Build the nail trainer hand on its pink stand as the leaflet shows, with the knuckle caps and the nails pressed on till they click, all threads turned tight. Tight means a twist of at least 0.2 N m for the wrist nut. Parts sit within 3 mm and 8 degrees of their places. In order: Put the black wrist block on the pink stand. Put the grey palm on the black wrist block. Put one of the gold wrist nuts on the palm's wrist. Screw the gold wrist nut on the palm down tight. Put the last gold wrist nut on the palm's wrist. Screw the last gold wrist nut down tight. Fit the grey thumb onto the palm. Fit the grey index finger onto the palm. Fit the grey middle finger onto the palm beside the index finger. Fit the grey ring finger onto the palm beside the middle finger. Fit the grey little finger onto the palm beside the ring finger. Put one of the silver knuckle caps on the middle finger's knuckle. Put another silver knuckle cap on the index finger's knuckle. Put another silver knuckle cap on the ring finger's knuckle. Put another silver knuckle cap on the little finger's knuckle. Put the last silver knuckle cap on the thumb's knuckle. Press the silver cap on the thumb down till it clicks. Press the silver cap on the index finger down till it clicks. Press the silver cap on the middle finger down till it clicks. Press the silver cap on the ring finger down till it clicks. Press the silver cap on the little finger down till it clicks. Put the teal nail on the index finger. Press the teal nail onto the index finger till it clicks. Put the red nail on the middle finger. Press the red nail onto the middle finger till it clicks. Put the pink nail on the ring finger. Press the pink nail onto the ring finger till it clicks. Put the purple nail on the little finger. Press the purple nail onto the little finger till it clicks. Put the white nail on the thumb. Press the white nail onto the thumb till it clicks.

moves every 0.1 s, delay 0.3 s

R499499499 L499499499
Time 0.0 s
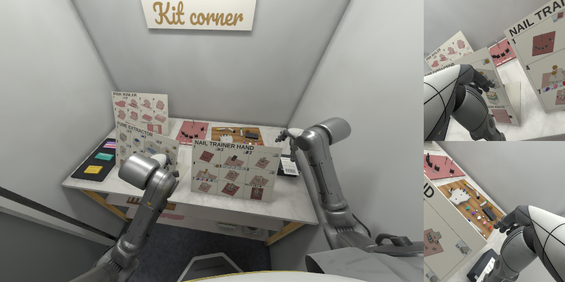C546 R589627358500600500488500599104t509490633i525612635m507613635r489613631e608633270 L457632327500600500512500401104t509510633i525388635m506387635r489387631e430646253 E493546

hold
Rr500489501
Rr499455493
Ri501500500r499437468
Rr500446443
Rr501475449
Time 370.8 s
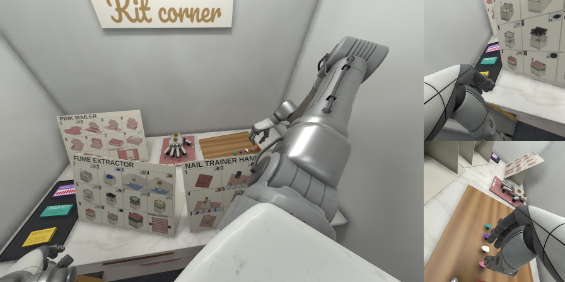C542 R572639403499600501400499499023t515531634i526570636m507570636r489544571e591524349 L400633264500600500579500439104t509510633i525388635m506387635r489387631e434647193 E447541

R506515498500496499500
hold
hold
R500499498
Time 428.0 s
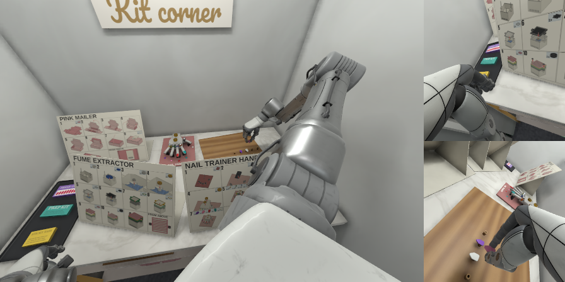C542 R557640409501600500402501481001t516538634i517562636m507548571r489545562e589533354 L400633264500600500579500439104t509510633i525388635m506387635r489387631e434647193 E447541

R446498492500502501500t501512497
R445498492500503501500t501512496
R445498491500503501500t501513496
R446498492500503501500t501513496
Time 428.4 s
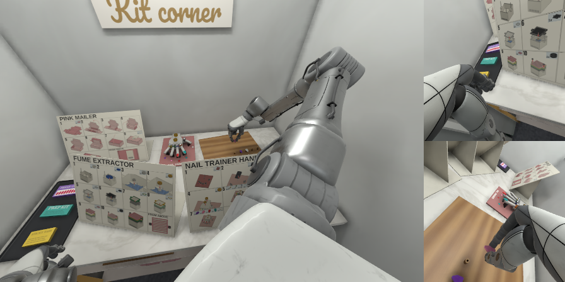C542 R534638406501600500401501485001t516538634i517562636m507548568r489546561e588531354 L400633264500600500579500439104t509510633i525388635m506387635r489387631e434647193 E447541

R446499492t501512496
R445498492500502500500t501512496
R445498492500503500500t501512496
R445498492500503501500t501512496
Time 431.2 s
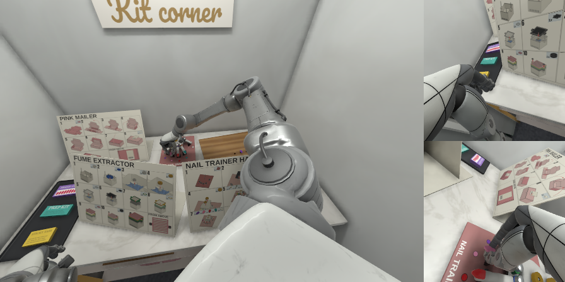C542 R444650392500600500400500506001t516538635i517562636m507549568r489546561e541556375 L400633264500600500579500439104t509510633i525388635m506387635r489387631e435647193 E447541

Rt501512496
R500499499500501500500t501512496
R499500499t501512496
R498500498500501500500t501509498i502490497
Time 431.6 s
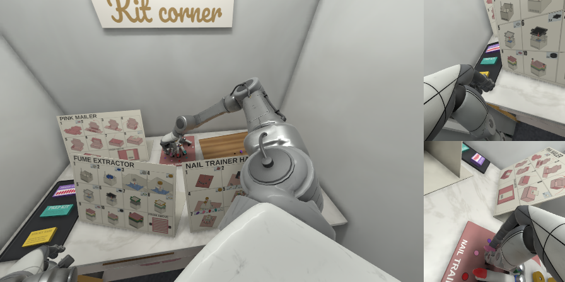C542 R444651392500600500400500506001t516538634i517562636m507549568r489546561e541557375 L400633264500600500579500439104t509510633i525388635m506387635r489387631e435647193 E447541

R499500498t500503499i500497499
Rt500499500i500501500
hold
Ri500501500
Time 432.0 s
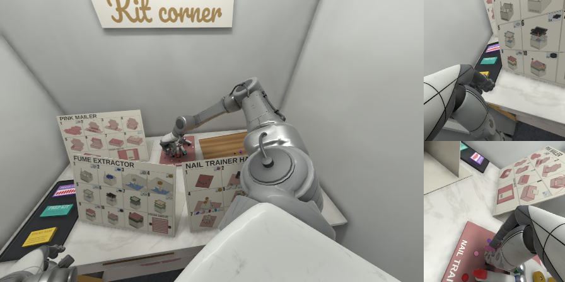C542 R443651392500600500400500508002t516537635i518562636m507549568r489546561e540557375 L400633264500600500579500439104t509510633i525388635m506387635r489387631e435647193 E447541

Rt500499500i500501500
Rt499497500i499503500
Rt499493499i499508499m500499503r500499503
Rt499495499i499506499m500499504r500498506
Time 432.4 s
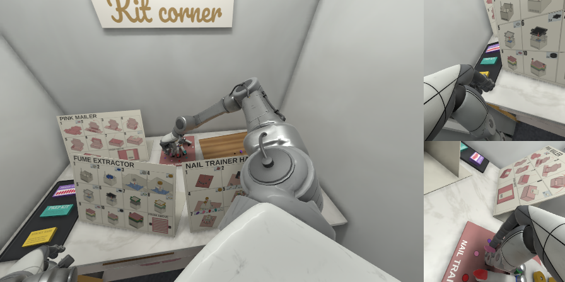C542 R443652392500600500400500508004t516536635i517564636m507549568r489546561e540557375 L400633264500600500579500439104t509510633i525388635m506387635r489387631e435647193 E447541

Rt500498500m500499508r500497507
R500498499m500500505r500499506
R500493499i500499500m500501504r500499505
R500489499t500502500i500499500m500500505
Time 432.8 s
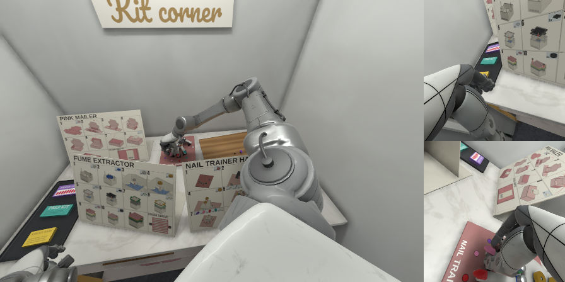C542 R443652392500600500400500508012t515530634i516570635m507548571r489545565e540557375 L400633264500600500579500439104t509510633i525388635m506387635r489387631e435647193 E447541

R501490501r500500502
R501494503t501507499i501495499m500499502r500501500
Rt500501500i500499500m500500501r500500501
R500498500t500501500
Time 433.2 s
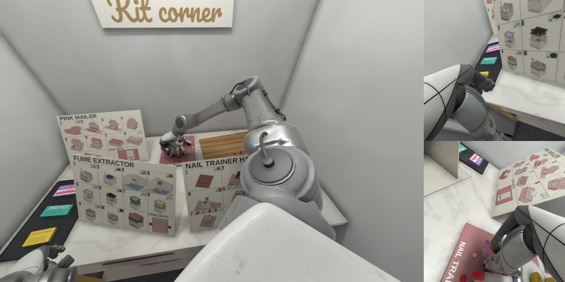C542 R443649392500600500400500508011t515532634i516570635m507548578r489543571e540555375 L400633264500600500579500439104t509510633i525388635m506387635r489387631e435647193 E447541

Rt500504499i500497499m500500499r500500499
R500498498t500502500i500499500m500500501r500500499
Rt501504500i500497500r499500500
Ri500499501r500500501
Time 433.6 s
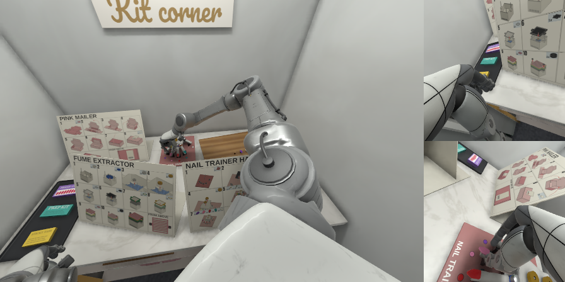C542 R443648394500600500400500508007t516534634i517569635m507547580r489543572e541555375 L400633264500600500579500439104t509510633i525388635m506387635r489387631e435647193 E447541

Rt500503501i500497501
Rt500503500i500496500
Rt501504500i501495500
Rt501505500i501494500
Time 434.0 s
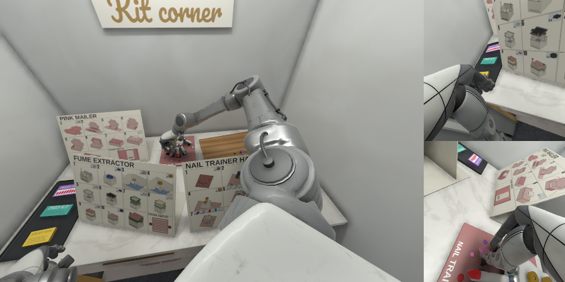C542 R443648394500600500400500508002t517538634i517566635m507547581r489543571e541555375 L400633264500600500579500439104t509510633i525388635m506387635r489387631e435647193 E447541

hold
Rt500504500i500494500
Rt500503499i500496499m500500499
R500501499t501508497i502491497m500500497r500500498
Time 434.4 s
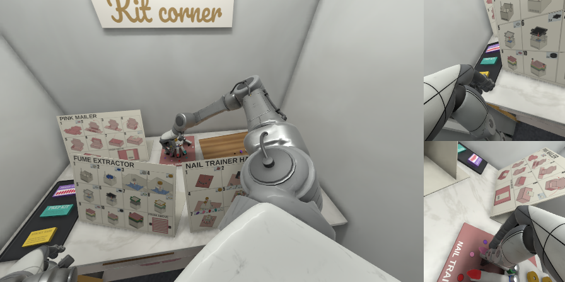C542 R443648394500600500400500508000t517543634i518560636m507547581r489544571e541555375 L400633264500600500579500439104t509510633i525388635m506387635r489387631e435647193 E447541

R500504499t501507498m500500496r500500497
R501506498t501505499i501495499r500500497
R501507498m500500497r500500497
R501507498t501509497i501491497m500500497r500500497
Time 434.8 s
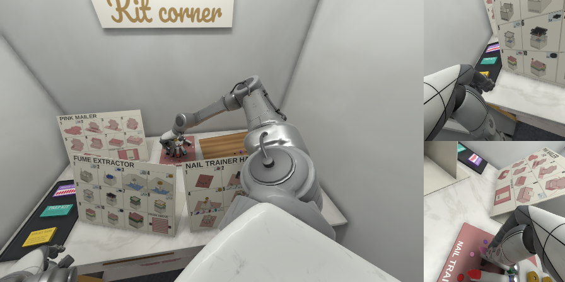C542 R443649394500600500400500508000t518545634i518557636m507547579r489544570e541555375 L400633264500600500579500439104t509510633i525388635m506387635r489387631e435647193 E447541

R501508498t501512496i501488495m500500497r500500497
R501508498t501512496m500500497r500500497
Rt501513496i502488496m500500497r500501497
Rt501513496m500500497r500501497
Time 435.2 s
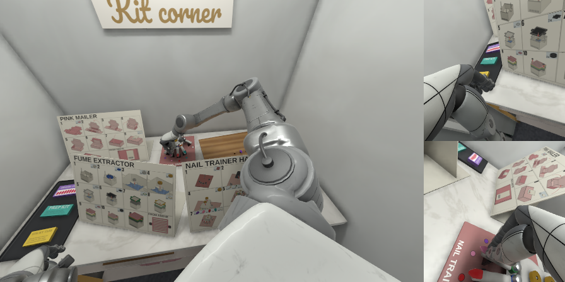C541 R443650394500600500400499508000t518545635i518556636m507547575r489544566e540557376 L400633264500600500579500439104t509510633i525388635m506387635r489387631e435647193 E447541

Rt501513496m500500497r500501497
Rt501509497i501492497m500501498r500501498
R501504498t501508497m500501500r500501500
R501497498t501508497m500500502r500500502
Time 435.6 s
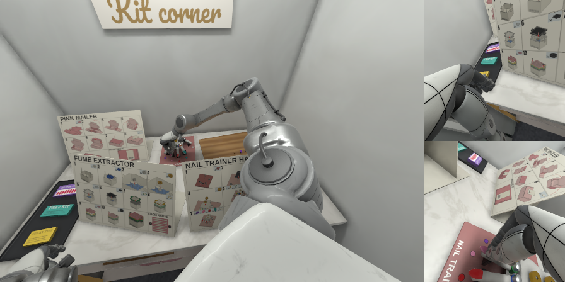C541 R443650394500600500400499508000t518545635i518556636m507547571r489545563e540557376 L400633265500600500579500439104t509510633i525388635m506387635r489387631e434647194 E447541

R501489499t501512496i502488496
R501482499t501513495i502487495m500500499r500501500
R509477499t501511496i502489496m500500499r500501500
R522475500500498500500t499501499i500499499m500500503r500499503
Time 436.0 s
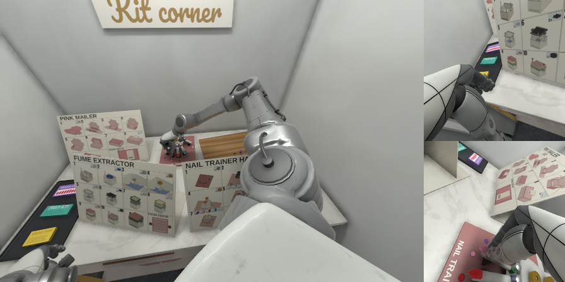C542 R443649394500600500400500508000t518545635i518557636m507548571r489545563e540556375 L400633264500600500579500439104t509510633i525388635m506387635r489387631e435647193 E447541

R537478503500496500500t498490500i499509500m500499508r500498507
R547486506500496500500t498487500i499513500m500499508r500498508
R552492507500495500500t498488500m499500506
R553496507500495500500i499507500
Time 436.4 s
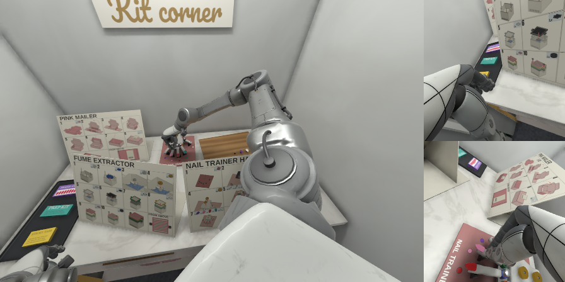C542 R449640394500600500400500506000t518544634i518557636m507547572r489545565e546550375 L401633264500600500579500439104t509510633i525388635m506387635r489387631e435647193 E447541

R553498506499495500500
R553499506499495500500
R554499506500495499500
R554499507500495499500
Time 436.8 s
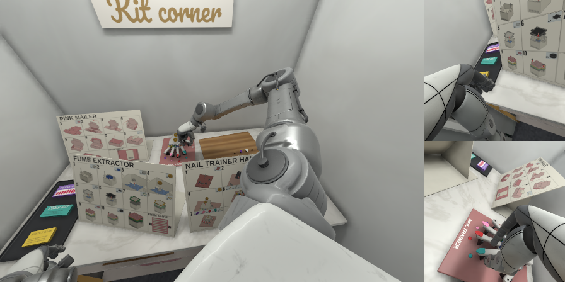C542 R471637397500600501400500499010t515532634i517569636m506547580r489544571e563547370 L400633264500600500579500439104t509510633i525388635m506387635r489387631e435647193 E447541

R553500506500495500500
R553500506500495500500
R554500507500495500500
R554499507500495499500
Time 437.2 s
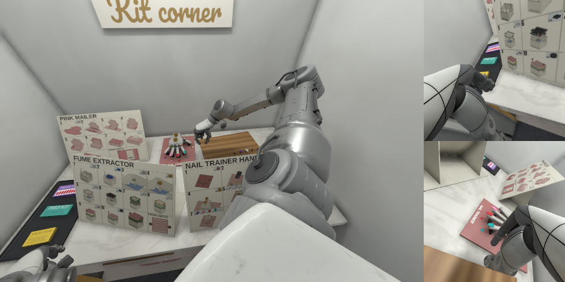C542 R493637401500600501400500492010t515532634i517569636m506547580r489544571e577544364 L400633264500600500579500439104t509510633i525388635m506387635r489387631e434647193 E447541

R553499506500495499500
R553500506500495499500
R553502506500495500500
R553505507500495500500
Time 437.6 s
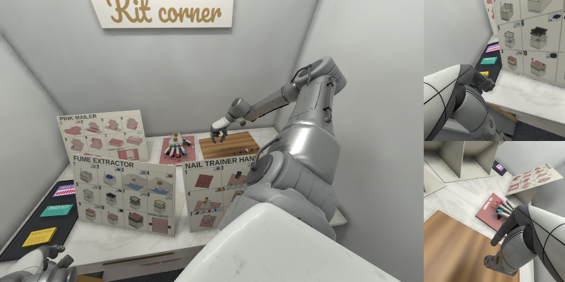C542 R515637404500600501401500484010t515532634i517569636m506547580r489544571e585538358 L400633264500600500579500439104t509510633i525388635m506387635r489387631e434647193 E447541

R550510506500495499500
R543514504500496499500
R531517503500497499500
R517518501500497499500
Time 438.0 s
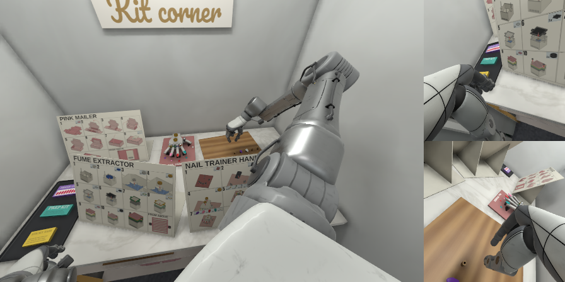C542 R538639407499600501403499477010t515532634i517569636m506547580r489544571e588534356 L400633264500600500579500439104t509510633i525388635m506387635r489387631e434647193 E447541

R507513499
R502506498
hold
hold
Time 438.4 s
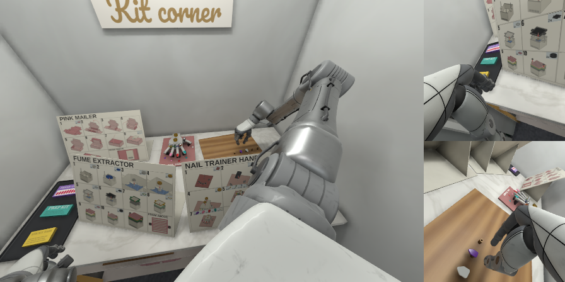C542 R549646409500600500404500472010t515532634i517569636m506547580r489544571e588539356 L400633264500600500579500439104t509510633i525388635m506387635r489387631e434647193 E447541

hold
R500502495
R501506492
R501511490500501500500
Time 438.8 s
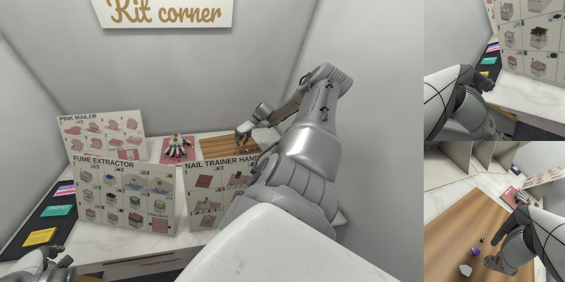C542 R549647409500600500404500472010t515532634i517569636m506547580r489544571e588540357 L400633264500600500579500439104t509510633i525388635m506387635r489387631e434647193 E447541

R500515490
R500516493500501500500
R500516496
R500512498
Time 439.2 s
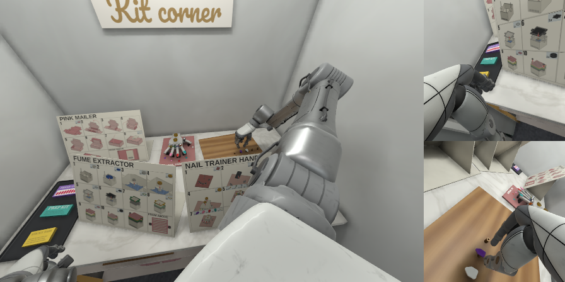C542 R549651406500600500404500473010t515532634i517569636m506547580r489544571e588541357 L400633264500600500579500439104t509510633i525388635m506387635r489387631e434647193 E447541

R500508499
R500504498
hold
hold
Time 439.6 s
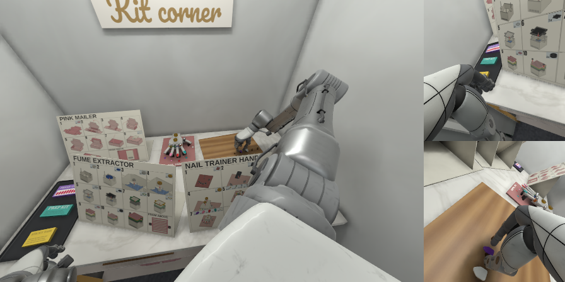C542 R549657405500600500403500474010t515532634i517569636m506547580r489544571e588545357 L400633264500600500579500439104t509510633i525388635m506387635r489387631e434647193 E447541

hold
Rt500504500i500496500
Rt501505500i500495500
Rt501505500i501495500
Rt501505500i501494500
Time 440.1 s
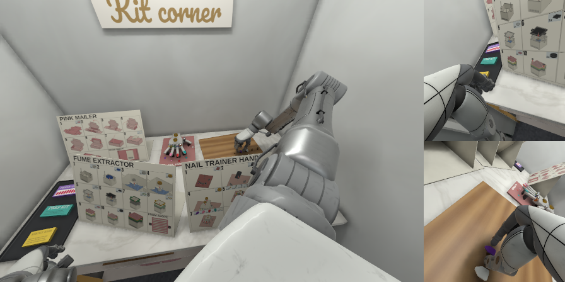C542 R549658405500600500403500474010t515532634i517569636m506547580r489544571e588546357 L400633264500600500579500439104t509510633i525388635m506387635r489387631e434647193 E447541

Rt501504500i501495500
Rt500501499i500498499
Rt500505498i500494497m500500499r500500499
Rt501509497i501491496m501500496r500500497
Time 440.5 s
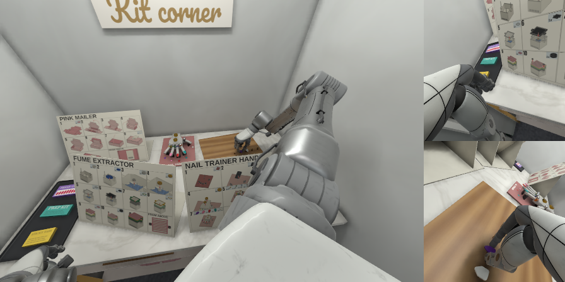C542 R549658405500600500403500474002t516537635i517564636m506547580r489544571e588546357 L400633264500600500579500439104t509510633i525388635m506387635r489387631e434647193 E447541

Rt501512497i502490497
Rt501512497r500500497
R501494499t501511497m500500497r500500497
R501487499t500510497i501489496m500500497r500500497
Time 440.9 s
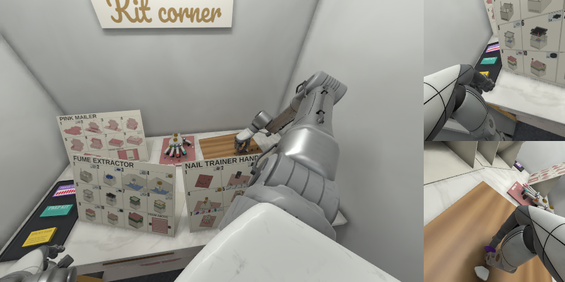C542 R549658405500600500403500474001t516537634i517562635m507548578r489544570e588546357 L400633264500600500579500439104t509510633i525388635m506387635r489387631e434647193 E447541

R498477499500501500500t500509497m500500497r500500497
R494467498500502500500t500510497m500500497r500501497
R484462498500503500500t501510497m500500497r500501497
R469464497500505500500t501511497i502490497m500500497r500501497
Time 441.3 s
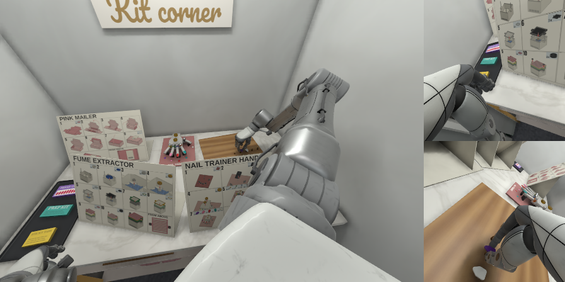C542 R549655405500600500403500474001t516538634i517563635m507548574r489544566e588544357 L400633264500600500579500439104t509510633i525388635m506387635r489387631e434647193 E447541

R457472496499507500500t501511497m500500497r500501497
R449481497500508501500t501511497m500500497
R446490496500508501500t500510496m500501498r500501499
R446495496500507501500t500510496
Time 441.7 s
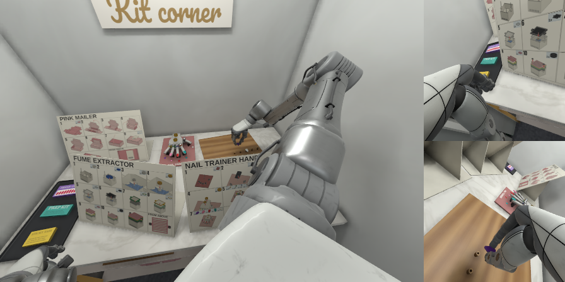C542 R540641405501600500402501480001t516538634i517562635m507548571r489545562e588533355 L400633264500600500579500439104t509510633i525388635m506387635r489387631e434647193 E447541

R446497496500507501500t500510497
R445498496500507500500t500510497
R444498496500507500500t500510497e482518515
R444498496501507501500
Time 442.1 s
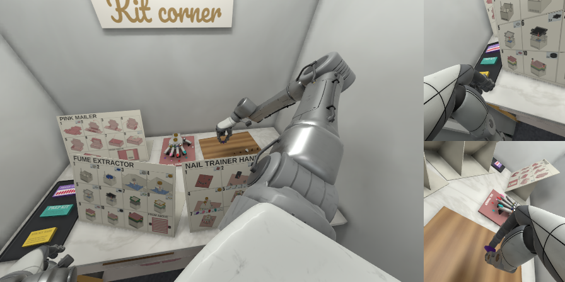C542 R517638404501600500400501491001t517538634i518562636m507549568r489546561e587534356 L400633264500600500579500439104t509510633i525388635m506387635r489387631e434647193 E447541

R445498496501508501500
R446499496500508501500
R445498496500507501500
R445498496500507500500
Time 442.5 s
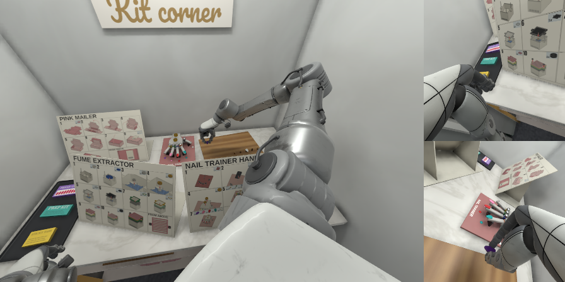C542 R494638402501600500400501501001t516538634i518562635m507549568r489546561e580542362 L400633264500600500579500439104t509510633i525388635m506387635r489387631e434647193 E447541

R445498496501508500500
R445498495501508500500
R445499495500507500500
R446501496500507500500
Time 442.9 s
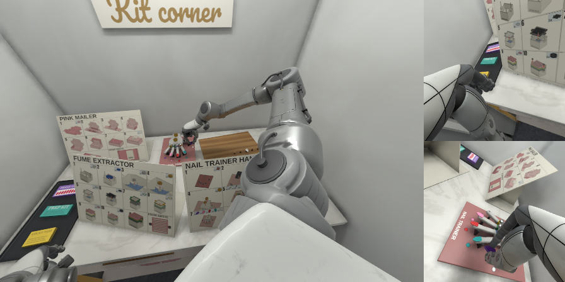C542 R471638402501600499401501512001t516538634i518562635m507549568r489546561e567547369 L400633264500600500579500439104t509510633i525388635m506387635r489387631e434647193 E447541

R449505496501507500500
R454509496501507500500
R466512497501506501500
R480514497501504501500
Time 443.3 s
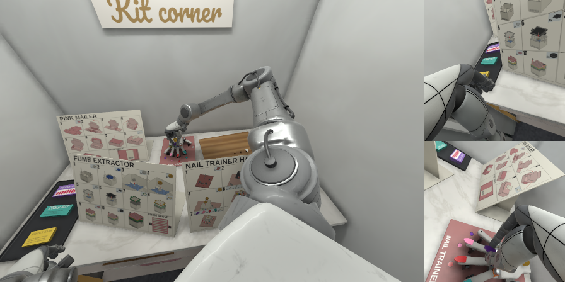C542 R448639400501600499403501523001t516538634i518562635m507549568r489546561e547547374 L400633264500600500579500439104t509510633i525388635m506387635r489387631e435647193 E447541

R492512498
R498505498500501500500
R500500499
hold
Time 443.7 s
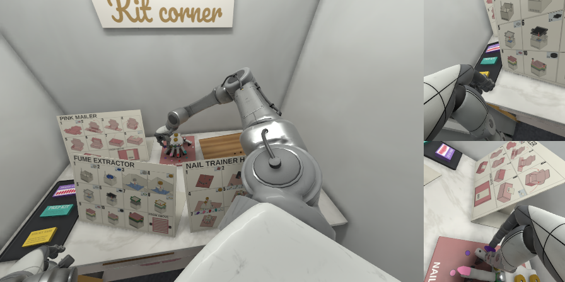C542 R435644400500600500404500529001t516538634i518562635m507549568r489546561e532549376 L401633264500600500579500439104t509510633i525388635m506387635r489387631e435647193 E447541

R500499498501500500500
hold
hold
hold
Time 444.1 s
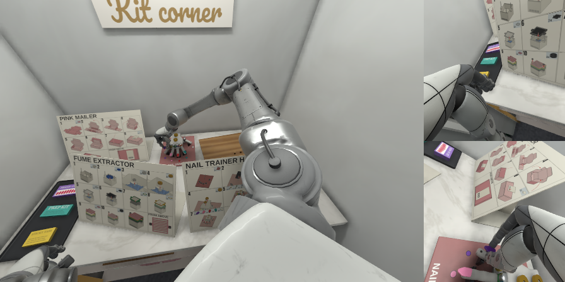C542 R435645400500600499405500530001t516538634i518562635m507549568r489546561e530550376 L400633264500600500579500439104t509510633i525388635m506387635r489387631e435647193 E447541

R498504494500504500500e486491499
R495509488499507500500e468477497
R495508491500507500500e464473495
R499505497e479487497
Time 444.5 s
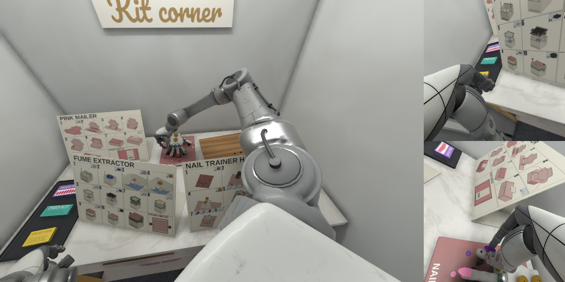C542 R435645400500600500405500531001t516538634i518562635m507549568r489546561e530550376 L400633264500600500579500439104t509510633i525388635m506387635r489387631e435647193 E447541

R502505500e492501499
R502506499e495507500
R501505499
R500501499501500500500
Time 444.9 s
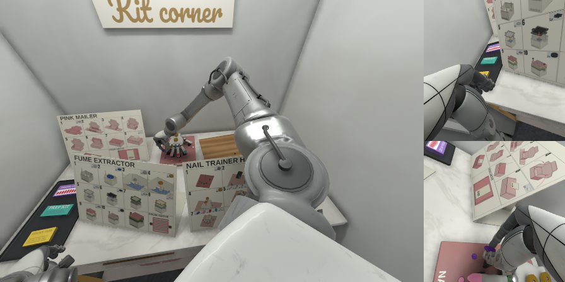C542 R434650398500600499407500538001t516538634i518562635m507549568r489546561e520541375 L401634264500600500579500439104t509510633i525388635m506387635r489387631e436647193 E447541

R500501498
hold
hold
R501499498
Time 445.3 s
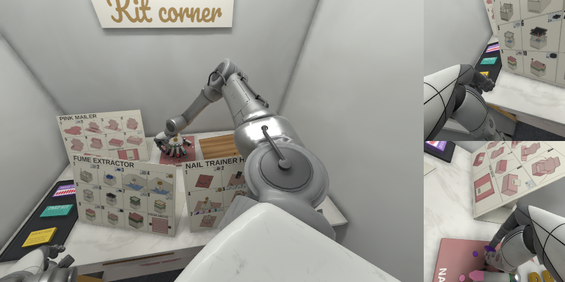C542 R433651398500600500407500538001t516538634i518562635m507549568r489546561e519542374 L400633264500600500579500439104t509510633i525388635m506387635r489387631e435647193 E447541

R502500498500499500500t501507498i501492497
Rt500502499i500497499
Rt500499500i500501500
hold
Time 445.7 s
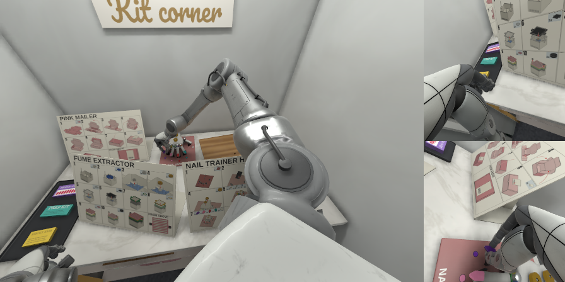C542 R433651397500600500407500538001t516538634i518562635m507549568r489546561e518542374 L401633264500600500579500439104t509510633i525388635m506387635r489387631e435647193 E447541

Ri500501500
Rt500499500i500501500
Rt500497500i500503500
Rt499495500i499506500m500499503r500499503
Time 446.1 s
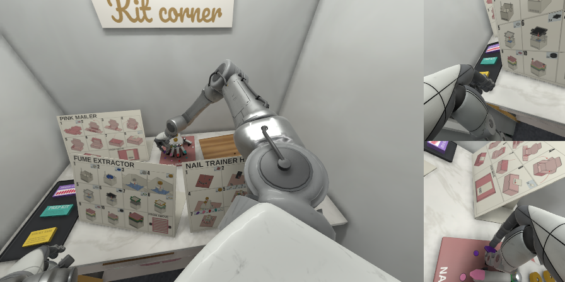C542 R434652397500600500407500537004t516536634i518564636m507549568r489546561e519543375 L401633264500600500579500439104t509510633i525388635m506387635r489387631e435647193 E447541

Rm500498505r500499506
Rt500498500i499503500m499499508r500499506
R500498498r500499506
R500493498m500501504r500499505
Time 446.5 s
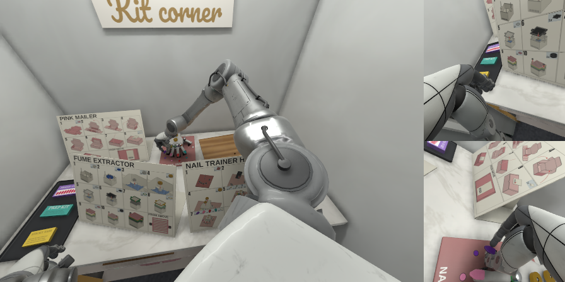C542 R434652398500600500407500537009t516533634i517568636m507548570r489545562e519543375 L401633264500600500579500439104t509510633i525388635m506387635r489387631e435647193 E447541

R500489498t500501501i499498500m500500505r500499504
R501489501t500502500i500497499m500500504
R502493503t501507499i501492498m500500501r500500499
R502496502t500501500i500499500m500500501r500500501
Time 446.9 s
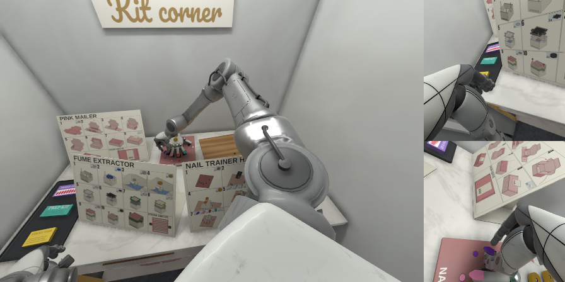C542 R434650397500600500407500537011t515532634i517570636m507547577r489544570e519542374 L401633264500600500579500439104t509510633i525388635m506387635r489387631e435647193 E447541

hold
Rr500500501
Rt500501500i500499500
Rt501505500i501495500
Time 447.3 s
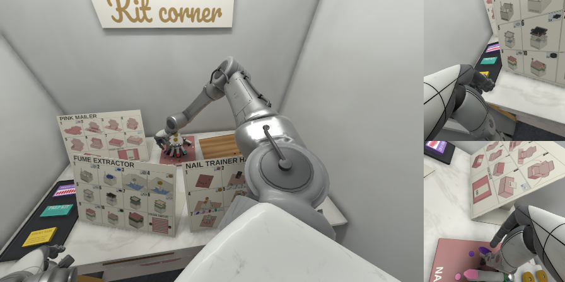C542 R434648399500600500407500537005t516535634i517566635m507547580r489544571e521541375 L400633264500600500579500439104t509510633i525388635m506387635r489387631e435647193 E447541

hold
Rt501505500i501495500
Rt501504500i500495500
Rt501504500i500495500
Rt501504500i500495500
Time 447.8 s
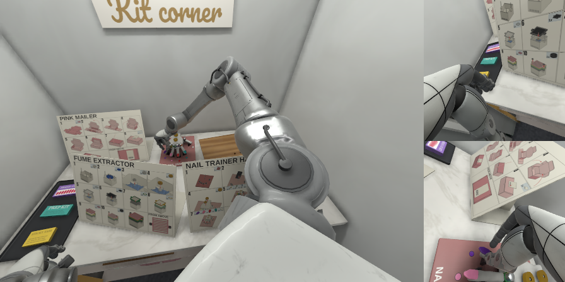C542 R434648399500600500407500537001t516537634i517563636m507547580r489544571e521540375 L401633264500600500579500439104t509510633i525388635m506387635r489387631e435647193 E447541

Rt501504500i501495500
R500499499i500497500
R500502499t500505498i501494498m500500499r500500499
R500506498t501510497i502489496m500500497r500500497
